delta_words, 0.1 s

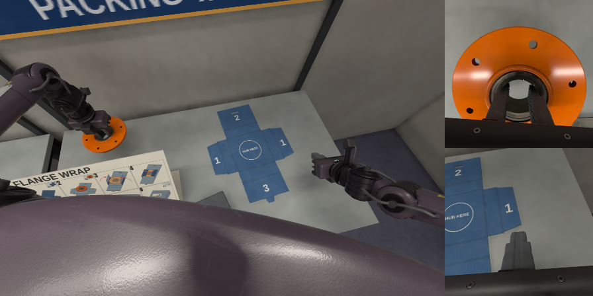R 327 619 294, -11 71 70, 99 0 15, 0. L -445 641 395, 0 100 3, 100 0 8, 25. Base. Head 12 62. Camera 772, 0 88 47, 100 0 0

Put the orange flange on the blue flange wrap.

R right 2 near 1 tipaway 0 L right 2 up 8 tipaway 0 open 35 B503496500
